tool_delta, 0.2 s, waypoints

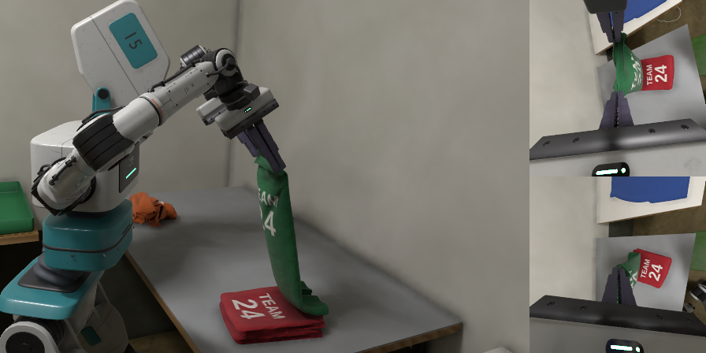R 52 298 1184, 55 82 16, -76 57 -31, 4. L 2 298 1313, 61 79 -4, -74 56 -37, 3. Base. Camera 725, 2 27 96, 100 -8 0

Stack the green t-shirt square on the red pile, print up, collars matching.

R501515503495499500502 L499515503496498500498
